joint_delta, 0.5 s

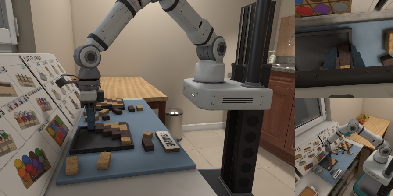R joints -31 52 87 0 41 23, 582 319 40, 0 0 -100, 14 -99 0, 31. Torso joints 488. Camera 432 945 278, -6 -97 -23, -100 6 1

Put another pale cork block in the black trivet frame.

R542461524500514424500
